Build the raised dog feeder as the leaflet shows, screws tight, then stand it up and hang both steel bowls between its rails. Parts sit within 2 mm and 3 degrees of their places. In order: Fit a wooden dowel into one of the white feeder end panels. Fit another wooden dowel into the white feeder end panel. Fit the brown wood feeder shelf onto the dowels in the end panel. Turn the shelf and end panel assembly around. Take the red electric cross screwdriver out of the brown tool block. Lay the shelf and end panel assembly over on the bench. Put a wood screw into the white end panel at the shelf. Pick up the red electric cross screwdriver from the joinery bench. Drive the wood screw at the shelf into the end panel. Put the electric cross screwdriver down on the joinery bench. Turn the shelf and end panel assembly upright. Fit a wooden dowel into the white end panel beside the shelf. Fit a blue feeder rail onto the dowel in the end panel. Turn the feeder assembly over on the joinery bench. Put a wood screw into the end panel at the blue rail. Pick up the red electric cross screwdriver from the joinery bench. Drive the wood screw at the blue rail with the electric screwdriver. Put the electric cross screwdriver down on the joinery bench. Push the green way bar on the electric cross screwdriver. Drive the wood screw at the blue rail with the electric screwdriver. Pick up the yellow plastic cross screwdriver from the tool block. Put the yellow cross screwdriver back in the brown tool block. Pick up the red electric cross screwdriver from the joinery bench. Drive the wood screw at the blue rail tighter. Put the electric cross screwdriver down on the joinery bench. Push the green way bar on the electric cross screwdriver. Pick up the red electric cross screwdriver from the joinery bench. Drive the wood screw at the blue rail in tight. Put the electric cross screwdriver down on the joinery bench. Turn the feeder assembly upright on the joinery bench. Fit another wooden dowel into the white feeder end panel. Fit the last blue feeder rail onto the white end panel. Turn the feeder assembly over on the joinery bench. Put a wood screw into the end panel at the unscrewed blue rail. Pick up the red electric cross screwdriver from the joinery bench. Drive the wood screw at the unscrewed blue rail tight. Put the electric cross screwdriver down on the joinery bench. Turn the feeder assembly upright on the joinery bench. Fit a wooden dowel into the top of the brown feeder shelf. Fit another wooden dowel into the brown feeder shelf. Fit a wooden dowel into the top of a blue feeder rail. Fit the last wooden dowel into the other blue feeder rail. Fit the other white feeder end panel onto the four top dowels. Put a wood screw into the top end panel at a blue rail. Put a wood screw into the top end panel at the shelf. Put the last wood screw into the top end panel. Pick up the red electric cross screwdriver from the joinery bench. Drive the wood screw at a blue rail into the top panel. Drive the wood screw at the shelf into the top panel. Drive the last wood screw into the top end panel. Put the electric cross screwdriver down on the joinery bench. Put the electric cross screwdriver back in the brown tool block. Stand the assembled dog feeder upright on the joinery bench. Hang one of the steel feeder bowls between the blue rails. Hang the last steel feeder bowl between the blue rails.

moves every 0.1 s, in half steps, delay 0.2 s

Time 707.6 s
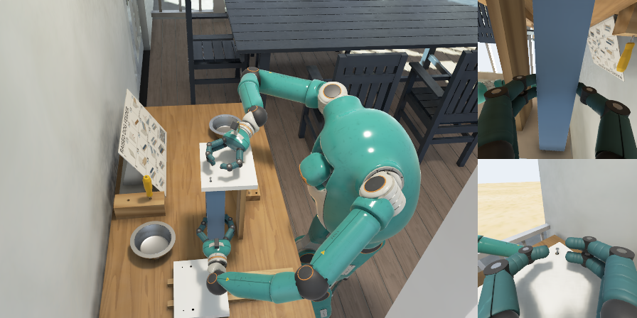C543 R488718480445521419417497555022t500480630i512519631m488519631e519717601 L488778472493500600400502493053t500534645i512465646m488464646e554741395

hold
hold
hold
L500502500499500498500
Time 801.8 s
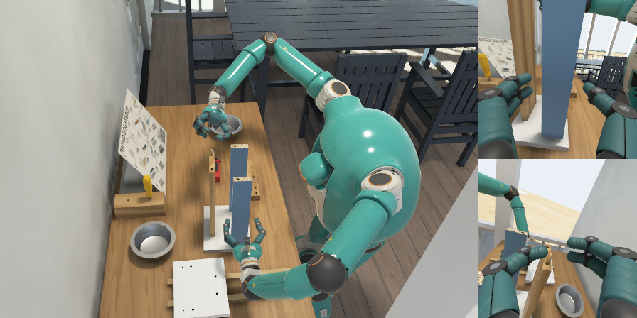C543 R484714509496501400408461503026t500478629i512521630m488521631e535687618 L511773466486497599599497514080t500549645i512452647m488453646e558715386

R551492398531524485500
R556500387535528484500
R561500383537528483500
R561502383537528483500
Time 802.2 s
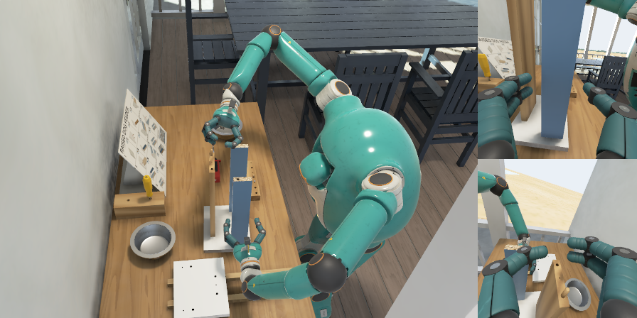C543 R493710491484521404405469509026t500478629i512521630m488521631e536677613 L511773466486497599599497514080t500549645i512452647m488453646e558715386

R560500382537528483500
R556500384537530483500
R556500387537530483500e524418333
R548500400535526484500e539436340
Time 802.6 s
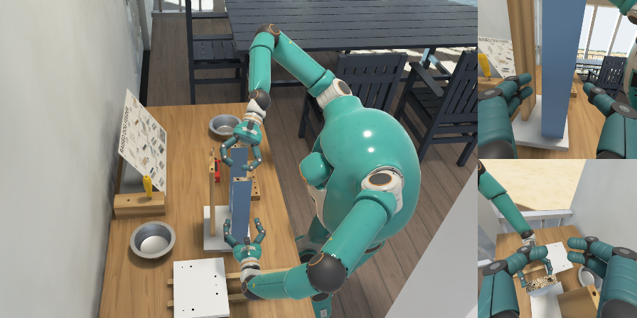C543 R507711463468552421405478523026t500478629i512521630m488521631e530662582 L511773466486497599599497514080t500549645i512452647m488453646e558715386

R524500445538518484500e526470394
R497494500537508483500e507496452
R465500558537500480500
R445498595540494480500
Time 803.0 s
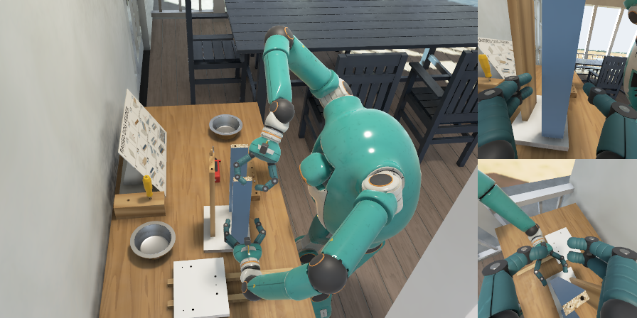C543 R513711450465573441407480531026t500478629i512521630m488521631e535653560 L511773465486497599599497514080t500549645i512452647m488453646e558715386

R437496611540490480500
R438496608537488480500
R434496610540490480500
R436496609540490480500
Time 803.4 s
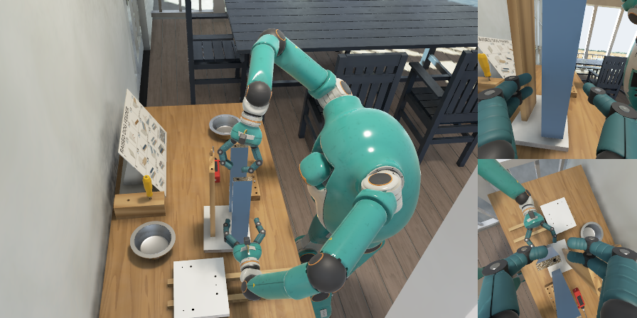C543 R502711470479591463403487522026t500478629i512521630m488521631e531658565 L511773466486497599599497514080t500549645i512452647m488453646e558715386

R438500605539490482500e490514493
R442504597535492484500e492512486
R456508575529494489500
R473512547518496494500
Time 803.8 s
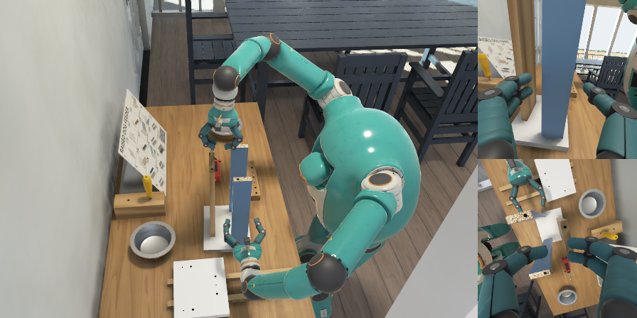C543 R489711494495599489401496511026t500478629i512521630m488521631e527663566 L511773466486497599599497514080t500549645i512452647m488453646e558715386

R485516523510498497500
R495508506
hold
hold
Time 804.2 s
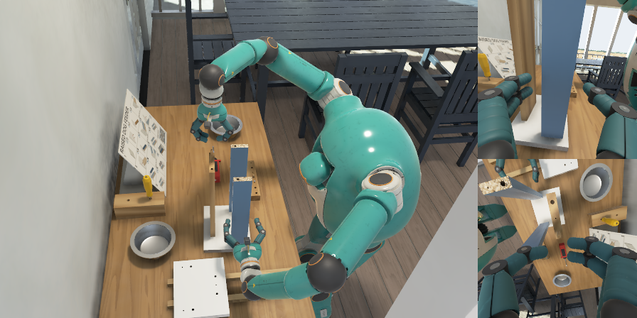C543 R484713503500600500400500508026t500478629i512521630m488521631e525666565 L511773466486497599599497514080t500549645i512452647m488453646e558715386

hold
R498500501
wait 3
Rt500498503i500502503m500502502
Rt500487512i500513511m500513511
Rt500469517i500532517m500532517
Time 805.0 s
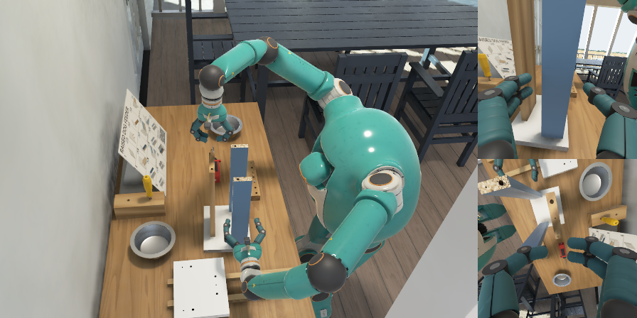C543 R484713503500600500400500508026t500478629i512521631m488521631e525666565 L511773466486497599599497514080t500549645i512452647m488453646e558715386

Rt500457513i500540513m500540513
Rt500465505i500535505m500535505
Rt500475499i500520500
Ri500512498m500513498
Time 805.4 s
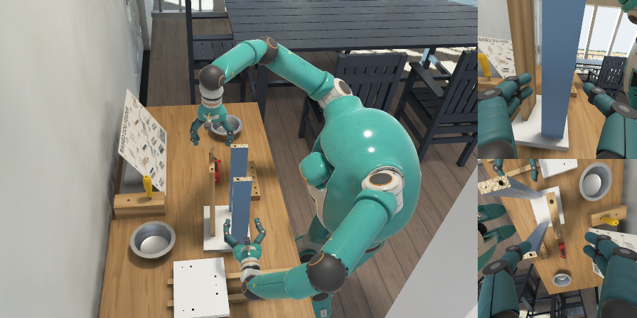C543 R484713503500600500400500508097t500442648i512557648m488556648e525666565 L511773466486497599599497514080t500549645i512452647m488453646e558715386

hold
hold
Rt500509500i500491500m500491500
Rt500512500i500488500m500488500
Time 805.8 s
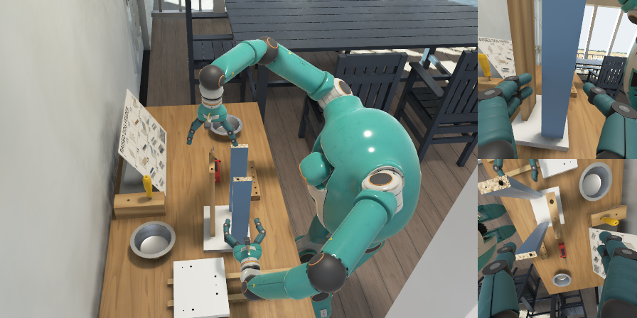C543 R484713503500600500400500508126t500425646i512573647m488573647e525666565 L511773466486497599599497514080t500549645i512452647m488453646e558715386

Rt500511500i500488500m500488500
Rt500509499i500489499m500489499
Rt500507500i500488500m500489500
Rt500506500i500488500m500488500
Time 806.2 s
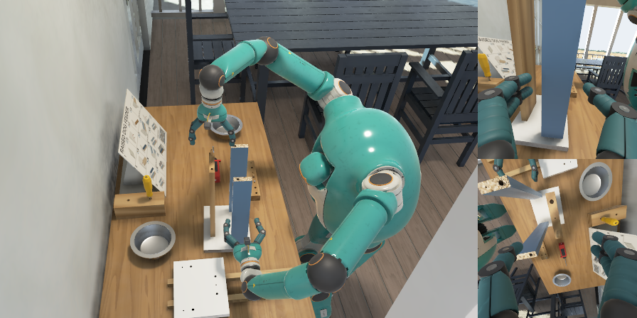C543 R484713503500600500400500508106t500437646i512560647m488561647e525666565 L511773466486497599599497514080t500549645i512452647m488453646e558715386

Rt500506499i500487500m500488500
Rt500507499i500488500m500488500
Rt500508500i500488500m500488500
Rt500509500i500490500m500489500
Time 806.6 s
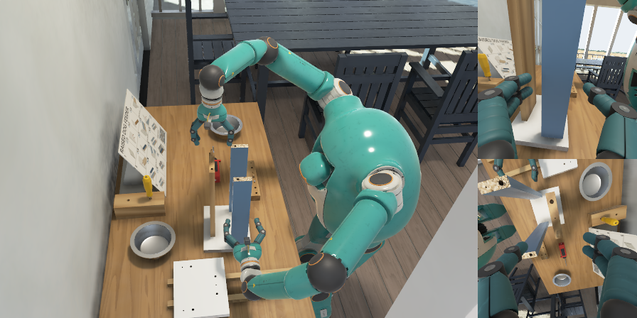C543 R484713503500600500400500508080t500447645i512543646m488545647e525666565 L511773466486497599599497514080t500549645i512452647m488453646e558715386

Rt500509500i500495500m500495500
Rt500509500i500496500m500495500
Rt500509500
Rt500503500i500496500m500496500
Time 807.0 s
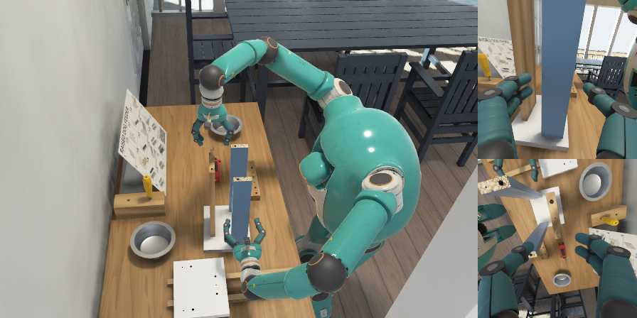C543 R484713503500600500400500508063t500456645i512535647m488536647e525666565 L511773466486497599599497514080t500549645i512452647m488453646e558715386

Rt500516497i500486497m500486497
Rt500502500i500499500m500499500
Rt500515497i500492498m500492498
Rt500497501i500507501m500507501
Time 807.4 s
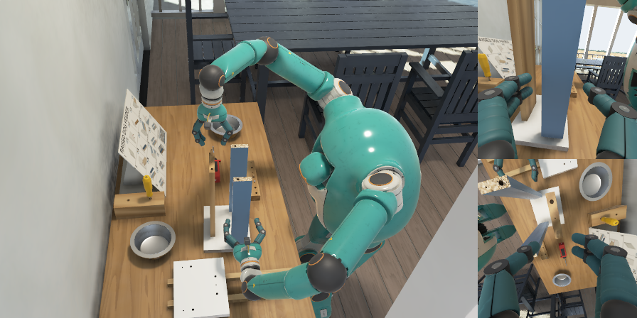C543 R484713503500600500400500508042t500467644i512527645m488527645e525666565 L511773466486497599599497514080t500549645i512452647m488453646e558715386

hold
hold
hold
hold
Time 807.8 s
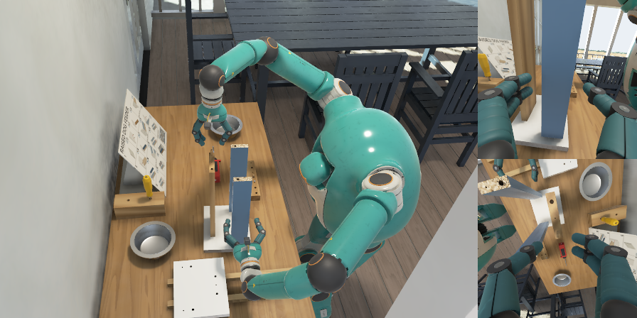C543 R484713503500600500400500508048t500467645i512532646m488532646e525666565 L511773466486497599599497514080t500549645i512452647m488453646e558715386

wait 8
R500504500
R500512500
R500526500
R500540500
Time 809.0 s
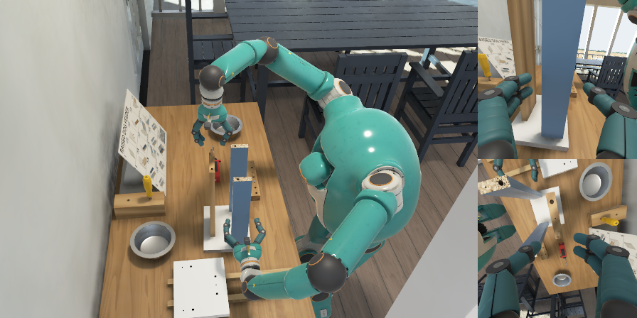C543 R484714503500600500400500508050t500466645i512533646m488533646e525666565 L511773466486497599599497514080t500549645i512452647m488453646e558715386

R500550500
R500554500
R500556500
R502556499
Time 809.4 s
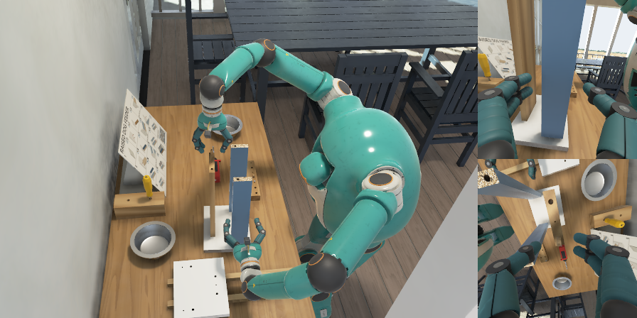C543 R484723503500600500400500508050t500466645i512533646m488533646e524668566 L511773466486497599599497514080t500549645i512452647m488453646e558715386

R500556500e492514506
R500556500
R501554502
R501550502
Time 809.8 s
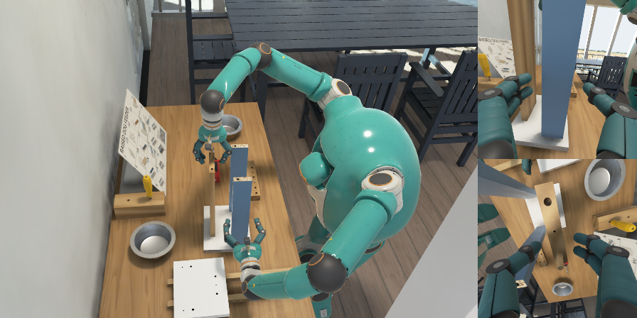C543 R484736502500600500400500508050t500466645i512533646m488533646e521673568 L511773466486497599599497514080t500549645i512452647m488453646e558715386

R500540500
R500532500
R500526500
R500522500
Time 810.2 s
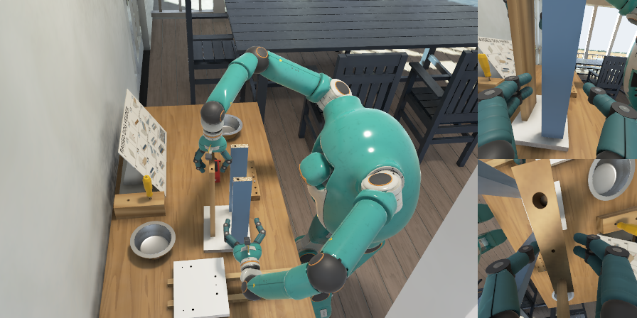C543 R485745502500600500400500508050t500466645i512533646m488533646e519677569 L511773466486497599599497514080t500549645i512452647m488453646e558715386

R500528500
R498532501
R500534503
R500536503
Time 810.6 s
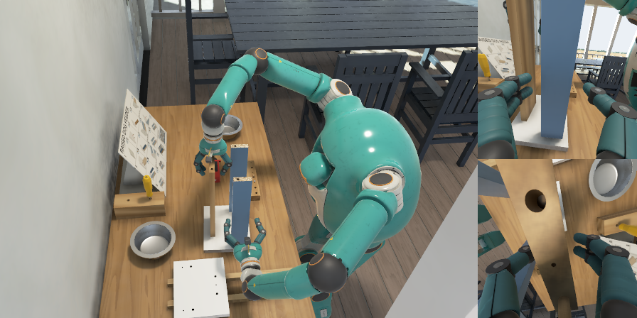C543 R485747502499600499400499508050t500466645i512533646m488533646e519678569 L511773466486497599599497514080t500549645i512452647m488453646e558715386

R500538503
R495536504
R498526504
R500530503
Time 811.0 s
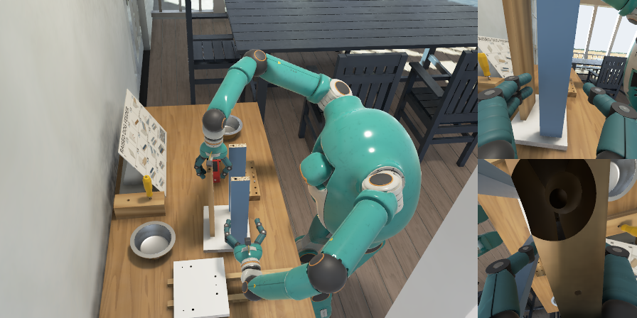C543 R485751502498600500400498508050t500466645i512533646m488533646e518680569 L511773466486497599599497514080t500549645i512452647m488453646e558715386

R500532503
R498534504
hold
hold
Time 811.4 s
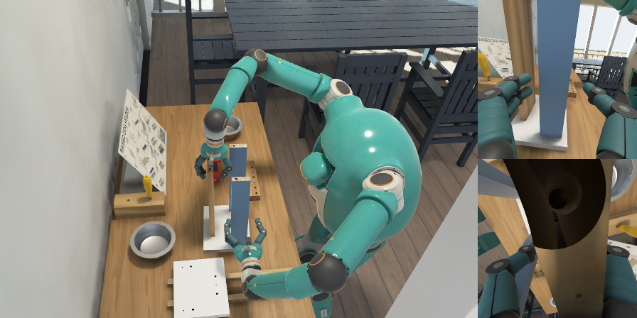C543 R485751502496600499400496508050t500466645i512533646m488533646e518680569 L511773466486497599599497514080t500549645i512452647m488453646e558715386

R498518504
R498498504
R497464502m500501501e506484495
R498424501e516466495
R500394500
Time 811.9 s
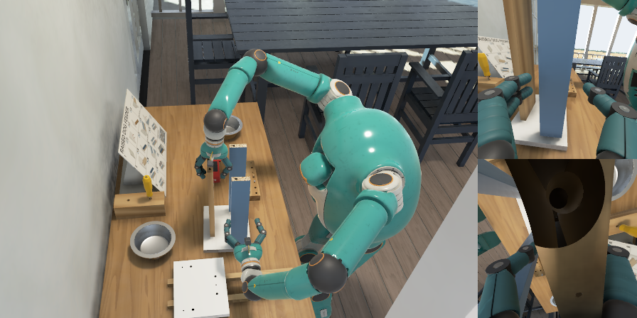C543 R485751502497600500400497507050t500466645i512533646m488533646e518678569 L511773466486497599599497514080t500549645i512452647m488453646e558715386

R503390500
R500404500m500499499
R499414498
R500438500
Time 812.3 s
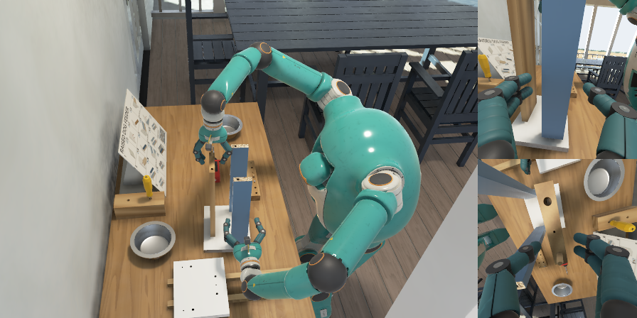C543 R485731503499600500400499508050t500466645i512533646m488534647e522672568 L511772466486497599599497514080t500549645i512452647m488453646e558715386

R500466500
R500486500
hold
hold
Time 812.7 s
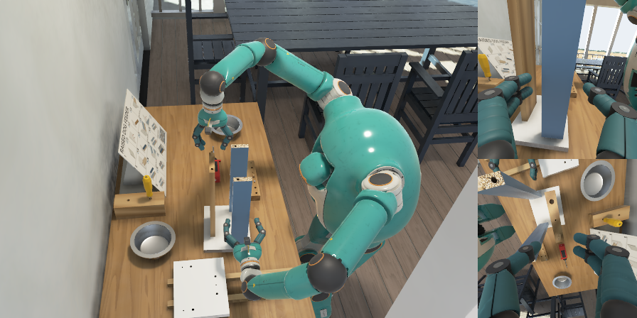C543 R485717503500600500400500508050t500466645i512533646m488533646e524667566 L511773466486497599599497514080t500549645i512452647m488453646e558715386

hold
hold
R497504500
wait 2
R500502500
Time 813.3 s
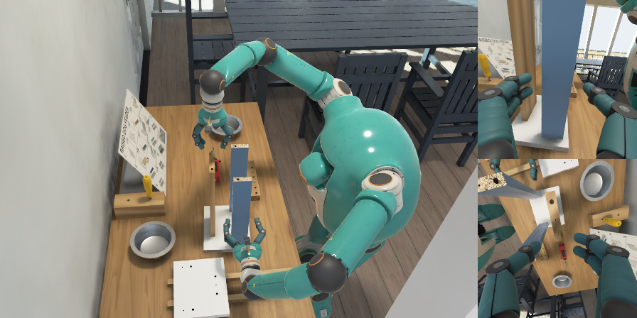C543 R485717503500600500400500508050t500466645i512533646m488533646e524667566 L511773466486497599599497514080t500549645i512452647m488453646e558715386

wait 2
R500512500
R500526500
R498544501e492512506
R498558501e492514509
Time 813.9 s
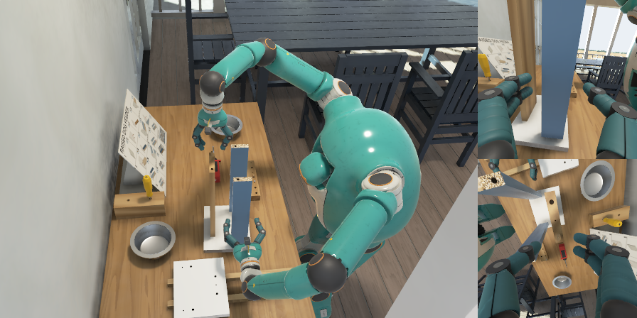C543 R485719502500600500400500508050t500466645i512533646m488533646e524668566 L511773466486497599599497514080t500549645i512452647m488453646e558715386

R501570502e488520511
R501570502e487524509
R500568500e488526507
R500564500e489524505
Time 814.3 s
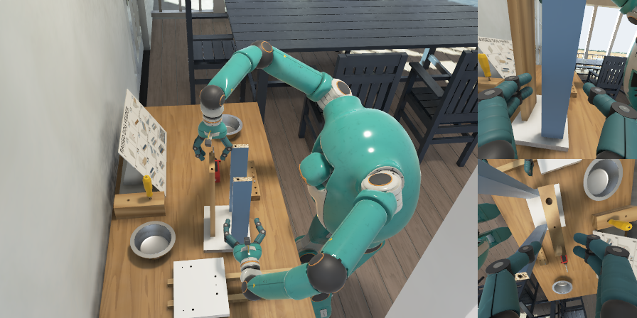C543 R485732503500600500400500508050t500466645i512533646m488533646e522671568 L511773466486497599599497514080t500549645i512452647m488453646e558715386

R500556500
R500540500
R500528500
R500524500
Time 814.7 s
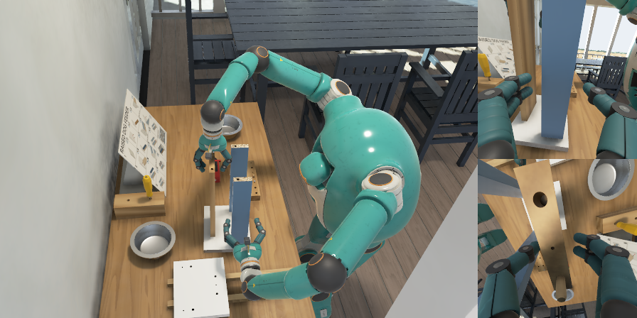C543 R485744503500600500400500508050t500466645i512533646m488533646e519676569 L511773466486497599599497514080t500549645i512452647m488453646e558715386

R500522500
R501522502
R501524502
R501530502
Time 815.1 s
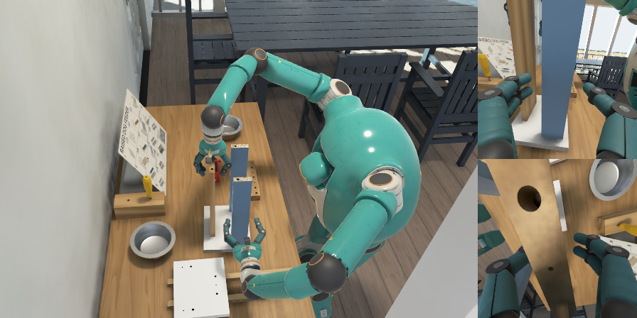C543 R485748503499600500400499508050t500466645i512533646m488533646e519678569 L511773466486497599599497514080t500549645i512452647m488453646e558715386

R500534503
R500538503
R500540503
R500542503
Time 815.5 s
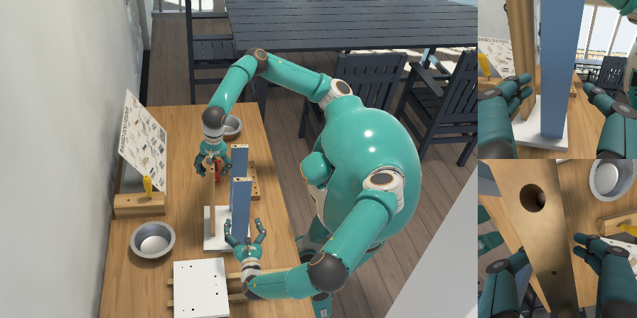C543 R485749502498600499400499508050t500466645i512533646m488533646e518679569 L511773466486497599599497514080t500549645i512452647m488453646e558715386

R495536504
R498532504
R499536506
R498538504
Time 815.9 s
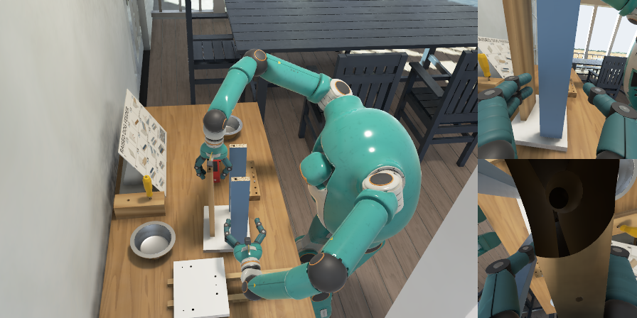C543 R485752502496600499400496508050t500466645i512533646m488532646e518680569 L511773466486497599599497514080t500549645i512452647m488453646e558715386

R498538504
R499538506m500501500
Rm500502501
Ri500500501
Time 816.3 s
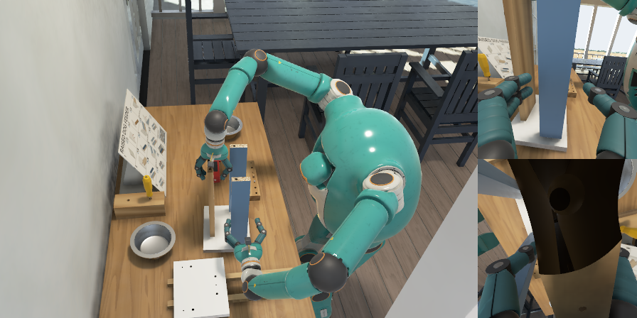C543 R485752502495600499400495507049t500466645i512533646m488532646e518680569 L511773466486497599599497514080t500549645i512452647m488453646e558715386

hold
Ri500500501
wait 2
R498522507
R498502507i500500499m500500499
R496466505e505486496
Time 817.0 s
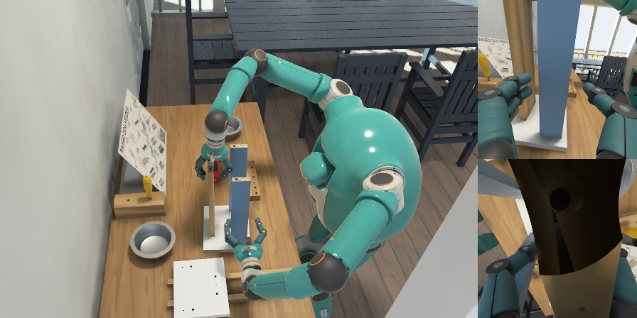C543 R485752502495600499400495507050t500466645i512533647m488533647e518680569 L511773466486497599599497514080t500549645i512452647m488453646e558715386

R497424502e515468497
R498390501e521458495
R503390500e521460492
R502402499e518468487
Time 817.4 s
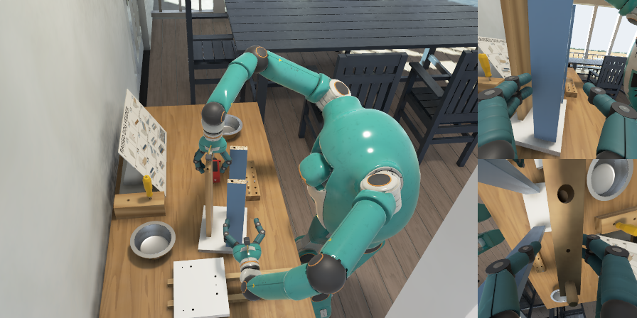C543 R484741503498600500400498508050t500466645i512533646m488533646e519676569 L510772466486497599599497514080t500549645i512452647m488453646e558715385

R499414498e517472485
R499438498e513480488
R500466500e508488491
R498486501
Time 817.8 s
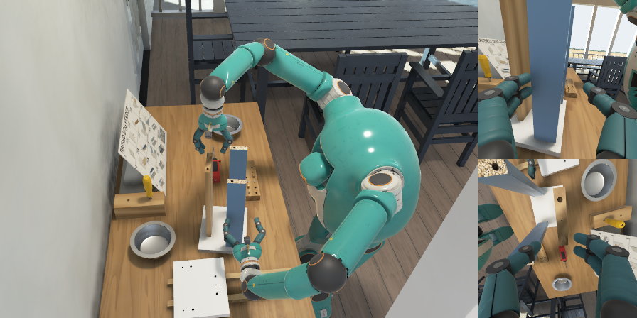C543 R485719503499600500400499508050t500466645i512533646m488533646e524667567 L511772466486497599599497514080t500549645i512452647m488453646e558715386

R498498501
hold
hold
hold
R497510500
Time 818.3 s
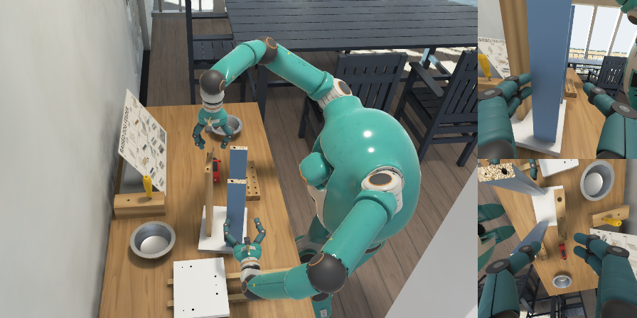C543 R485717503499600500400499508050t500466645i512533646m488533646e525666566 L511773466486497599599497514080t500549645i512452647m488453646e558715386

R494520499500498500500
R492532499500496500500
R490540500500494500500
R491550502500494500500
R493556500500496500500
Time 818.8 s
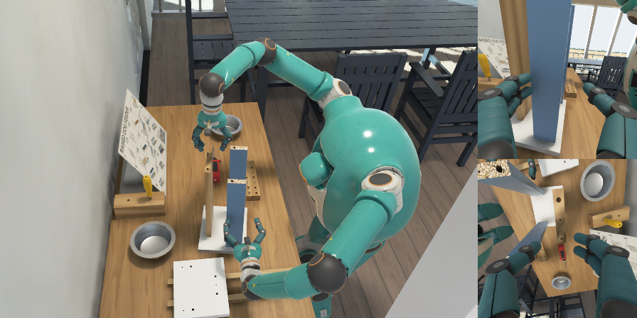C543 R484720503499600500400499507050t500466645i512533646m488533646e524668566 L511773466486497599599497514080t500549645i512452647m488453646e558715386

R497562500
R497566500
R500564500
R500560500
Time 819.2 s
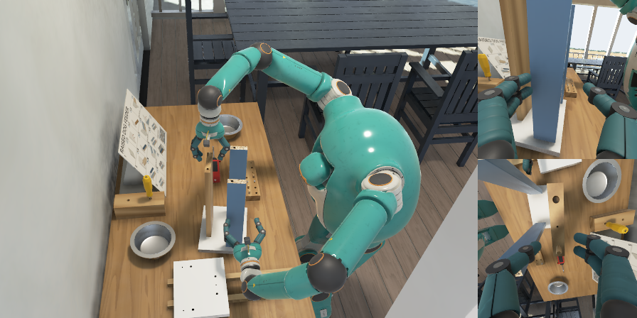C543 R482734503499600500400499504050t500466645i512533646m488533646e520674568 L511773466486497599599497514080t500549645i512452647m488453646e558715386

R500548500e493516500
R500538500e494510499
R500524500e497506500
R500516500
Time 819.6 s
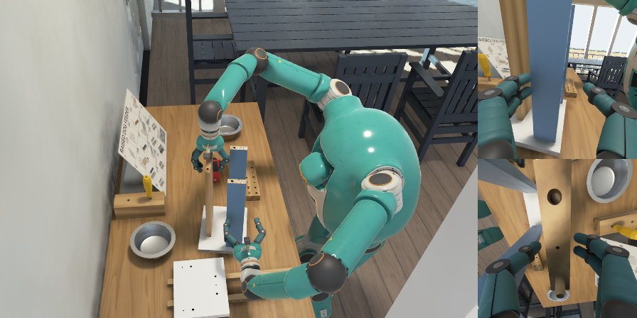C543 R482744503499600500400499504050t500466645i512533646m488533646e519678568 L511773466486497599599497514080t500549645i512452647m488453646e558715386

hold
hold
hold
hold
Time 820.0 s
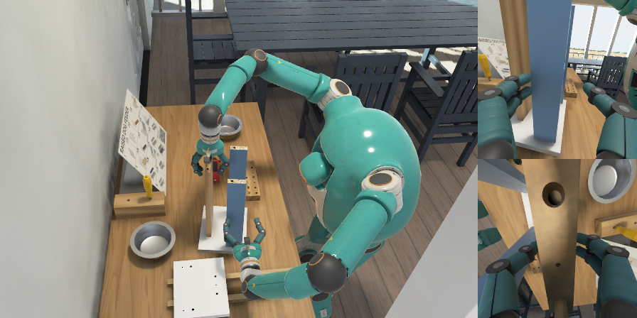C543 R482748503499600500400499504050t500466645i512533646m488533646e518679568 L511773466486497599599497514080t500549645i512452647m488453646e558715386

hold
hold
hold
R500498500
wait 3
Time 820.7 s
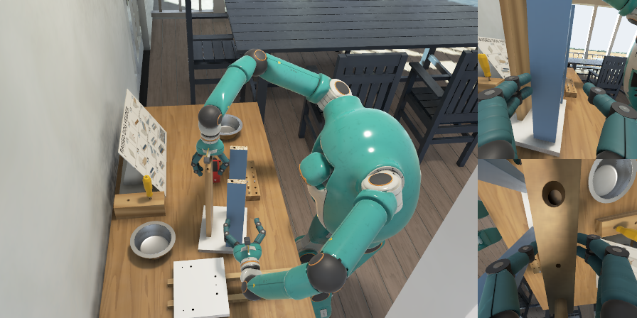C543 R482747503499600500400499504050t500466645i512533646m488533646e518679568 L511773466486497599599497514080t500549645i512452647m488453646e558715386

R500504500
R500506500
R500510500
R500512500
R501514502
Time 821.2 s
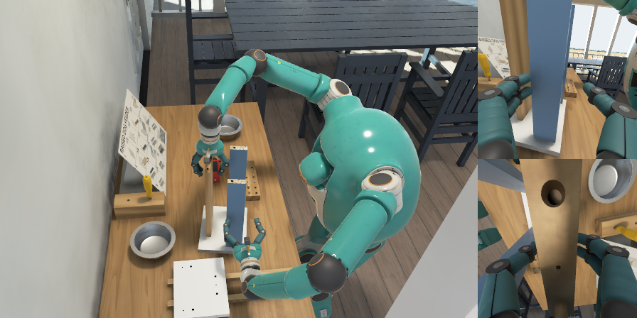C543 R482748503499600500400499504050t500466645i512533646m488533646e518679568 L511773466486497599599497514080t500549645i512452647m488453646e558715386

R501518502
R501522502
R501526502
R501526502
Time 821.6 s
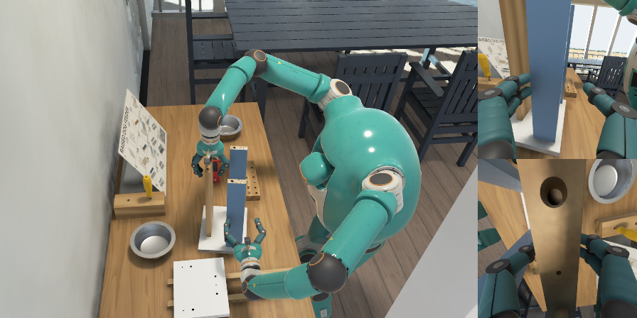C543 R482749502499600500400499504050t500466645i512533646m488533646e518679568 L511773466486497599599497514080t500549645i512452647m488453646e558715386

hold
R500528503
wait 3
R501530502
R502534503
R502538503
R501542504
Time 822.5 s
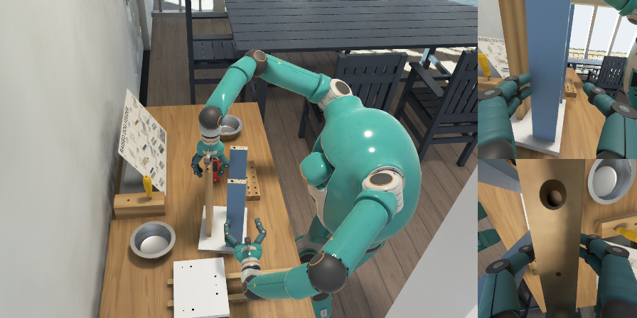C543 R482749502499600499400499504050t500466645i512533646m488533646e518680568 L511773466486497599599497514080t500549645i512452647m488453646e558715386

R500542503503498498500
hold
R497502500500500500500 L497502500
hold
